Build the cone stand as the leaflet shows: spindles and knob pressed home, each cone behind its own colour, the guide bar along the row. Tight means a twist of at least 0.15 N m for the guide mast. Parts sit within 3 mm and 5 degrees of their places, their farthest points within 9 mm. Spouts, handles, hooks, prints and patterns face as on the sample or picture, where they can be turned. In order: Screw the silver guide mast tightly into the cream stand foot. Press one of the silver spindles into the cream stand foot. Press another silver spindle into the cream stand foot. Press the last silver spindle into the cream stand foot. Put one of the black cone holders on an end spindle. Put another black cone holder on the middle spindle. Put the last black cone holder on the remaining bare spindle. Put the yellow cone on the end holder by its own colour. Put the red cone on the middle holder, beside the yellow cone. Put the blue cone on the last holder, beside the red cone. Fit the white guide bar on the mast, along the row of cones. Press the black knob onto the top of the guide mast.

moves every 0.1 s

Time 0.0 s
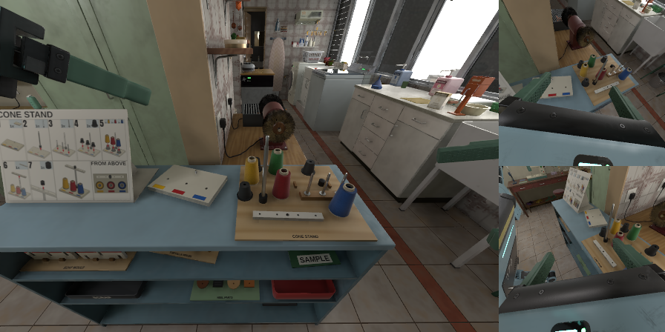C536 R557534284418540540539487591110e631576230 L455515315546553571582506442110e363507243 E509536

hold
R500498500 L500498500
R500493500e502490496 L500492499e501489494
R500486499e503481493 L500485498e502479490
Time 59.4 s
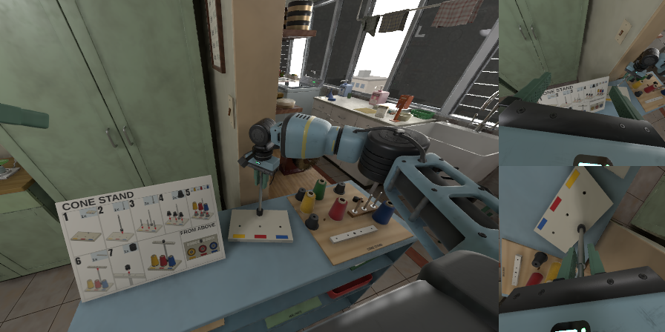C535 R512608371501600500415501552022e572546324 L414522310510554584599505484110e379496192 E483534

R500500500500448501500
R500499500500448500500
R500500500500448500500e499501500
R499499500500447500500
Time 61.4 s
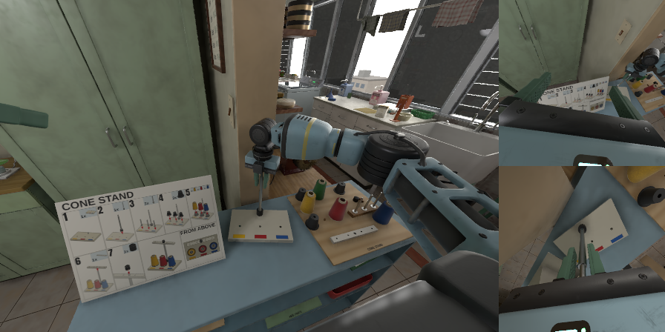C535 R513608371501600500590499457022e573548324 L414522310510554584599505484110e379496192 E483534

hold
R500500500500500500494
hold
R499500500500500500496
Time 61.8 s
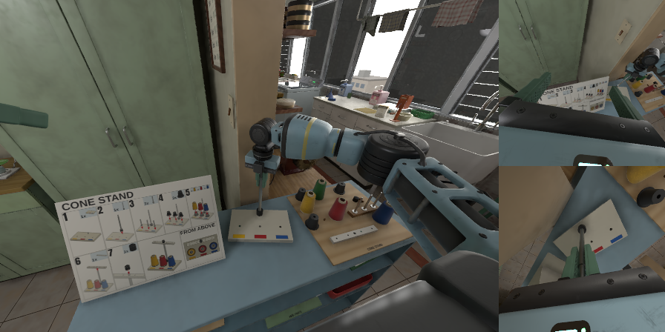C535 R513608371501600500591499458011e573548324 L414521310510554584599505484110e379496192 E483534

hold
hold
hold
R499500500500512500500
R499500500500533500500
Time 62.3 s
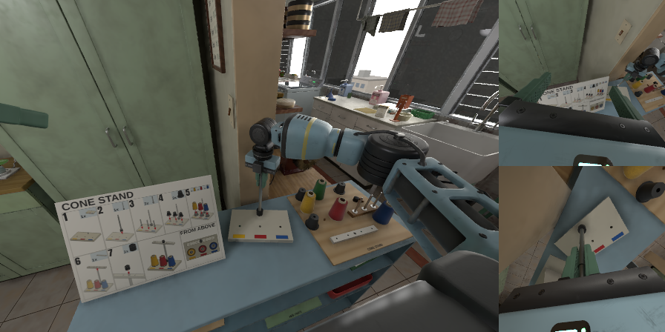C535 R513608371501600500584499445011e572548324 L414522310510554584599505484110e379496192 E483534

R499500500500548500500e499498500
R499500500500552500500
R498500500500553500500
R498500501500553500500e499498500
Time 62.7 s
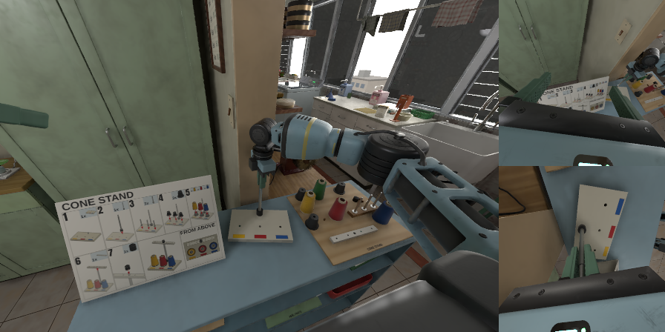C535 R513608371502600500531499405011e573548324 L414522310510553584599505484110e378496192 E483534

R498500501500553500500
R498500501500553500500
R498500501500553500500e499498500
R498500501500553500500
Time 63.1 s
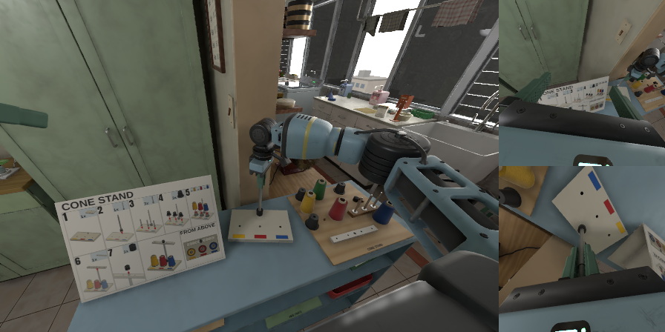C535 R513608370502600500445501416011e573547324 L414521309510554584599505484110e378496192 E483534

R498500502500553500500
R498500502500553500500e498497500
R498500502500553500500
R499500502500553500500
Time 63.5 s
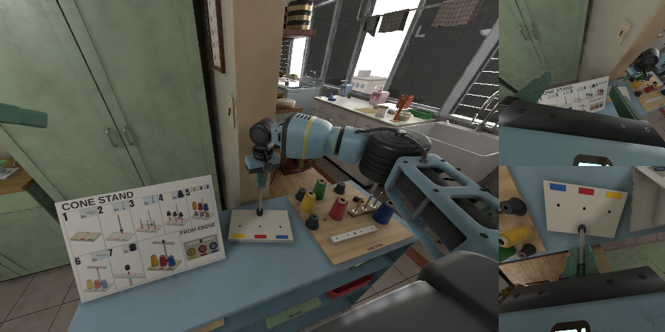C535 R513608370502600500402502480011e572547324 L414521309510553584599505484110e378496192 E483534

R499500502500553500500e499497499
R499500502500553500500
R499500502500553500500
R499500502500553500500e499497500
